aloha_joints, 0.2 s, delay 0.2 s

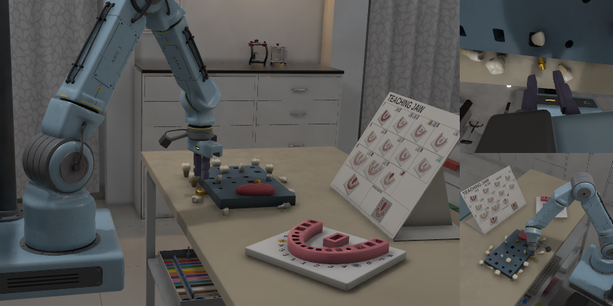R joints -30 25 3 122 -12 38 6, 410 223 61, 0 0 -100, 33 -94 0, 25. Torso joints 522. Base. Camera 41 -1372 494, 26 94 -23, 96 -26 3
[-0.530, 0.438, 0.048, 2.133, -0.207, 0.657, 0.099, 0.34, 0.522, 0.000, 0.000, 0.000]

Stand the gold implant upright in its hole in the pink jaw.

[-0.530, 0.446, 0.048, 2.136, -0.204, 0.643, 0.103, 0.34, 0.522, 0.000, 0.000, 0.000]
